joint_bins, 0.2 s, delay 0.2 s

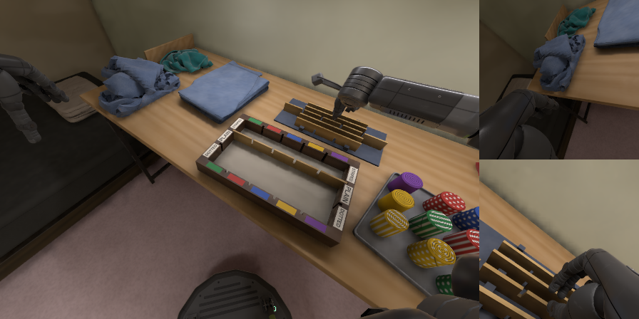R joints 112 65 -109 97 46 -75 87, 587 -462 77, 13 -14 -98, 69 -70 19, 8, tips 15 35 124, 23 58 126, 6 58 125, -10 40 66, -21 39 59. L joints 99 61 -56 113 74 -97 46, 497 284 237, 0 0 -100, -100 0 0, 96, tips 15 12 123, 21 -106 124, 4 -106 125, -13 -107 122, -28 -104 102. Torso joints 183. Base. Head -11 43. Camera 154 -17 467, 59 -14 -79, -19 -98 3

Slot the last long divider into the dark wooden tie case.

128 128 128 128 128 128 128 22 128 128 128 128 128 128 128 128 128 128 128 128 128 128 128 128 128 128 128 128 128 128 255 128 128 128 128 128 128 128 128 128 128 128 128 128 128 128 128 128 128 128 128 128
